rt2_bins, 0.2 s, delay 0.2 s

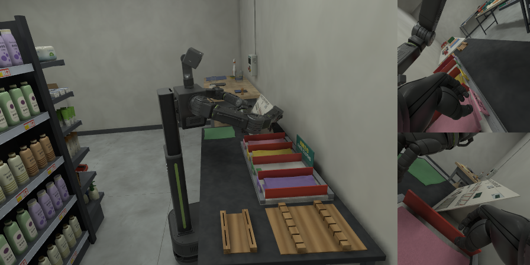R 569 -73 128, 5 16 -99, 25 95 17, 14, tips 13 26 105, 18 53 106, 4 53 105, -11 53 102, -23 55 92. L 392 -26 127, -2 -10 -99, 25 96 -11, 14, tips 12 -26 105, 18 -53 105, 3 -53 105, -11 -53 103, -23 -55 92. Base. Camera -202 -1546 782, 17 92 -37, 97 -22 -10

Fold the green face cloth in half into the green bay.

0 101 131 129 121 130 128 210 128 128 128 128 128 128 128 128 128 128 128 128 128 128 128 101 132 129 133 126 127 209 128 128 128 128 128 128 128 128 128 128 128 128 128 128 128 128 128 128
